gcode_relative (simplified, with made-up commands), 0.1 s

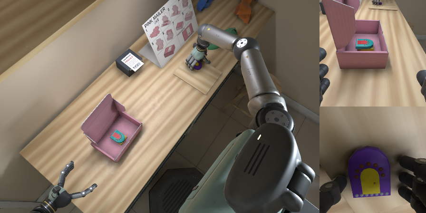R 533 -612 845, 1 0 -100, 25 97 1, 69, tips 0 -44 144, 23 43 146, 0 43 146, -23 42 146. L 505 290 974, 6 -94 -34, -100 -6 -1, 120, tips 0 70 145, 23 -68 147, 0 -68 147, -23 -68 147. Base. Camera 214 185 1999, 23 -33 -91, -75 -66 5

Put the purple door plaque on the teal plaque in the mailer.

T1 G91 G1 X0.0 Y0.0 Z0.0 A0.0 B0.0 C0.0 S67.8
T1 M100 (thumb) 0.0 2.0 0.0
T1 M100 (index) 0.0 -1.7 -0.1
T1 M100 (middle) 0.0 -1.9 -0.1
T1 M100 (ring) 0.0 -1.7 0.0
T2 G91 G1 X0.0 Y0.0 Z0.0 A0.0 B0.0 C0.0 S119.6
